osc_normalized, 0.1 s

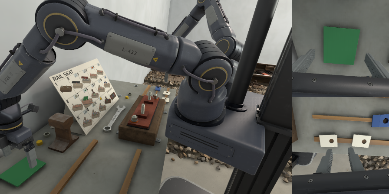R 431 -375 147, 0 1 -100, 48 -88 0, 33. L 513 512 66, 0 0 -100, -98 -21 0, 108. Base. Camera -42 660 514, 47 -78 -42, -84 -54 8

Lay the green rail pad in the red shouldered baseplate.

[0.000, 0.000, 0.000, 0.000, 0.000, 0.000, 0.40, -0.002, -0.001, -0.028, 0.000, 0.000, 0.000, -0.97, 0.000, 0.000, 0.000]
